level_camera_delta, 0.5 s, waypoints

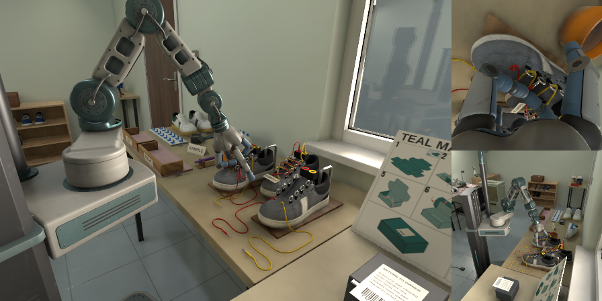R 49 377 845, 38 91 14, 85 -41 33, 0, tips 0 -9 127, 98 0 155, 0 7 127, -98 0 156. Base. Camera 456, 0 35 94, 100 0 0

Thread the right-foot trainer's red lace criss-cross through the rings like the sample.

R497499521493479495500t500502498i500500500m500497497r500500500
